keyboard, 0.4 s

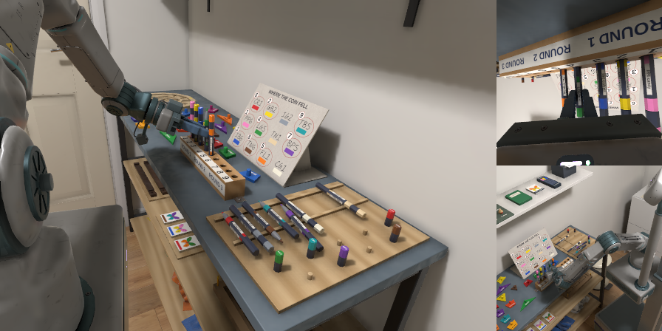R -97 289 798, 92 37 12, -13 1 99, 12. Base. Camera 391, 3 43 90, 100 -7 0

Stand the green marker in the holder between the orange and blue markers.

> f14 x12
